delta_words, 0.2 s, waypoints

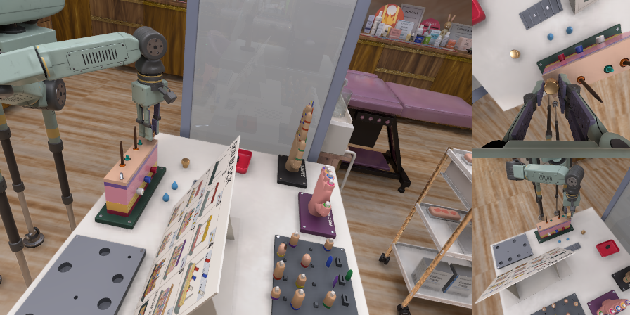R -185 458 810, 1 100 0, -54 0 -84, 25. Camera 622, 8 53 84, 99 -14 0

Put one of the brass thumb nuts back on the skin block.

R down 1 cw 21 close 3
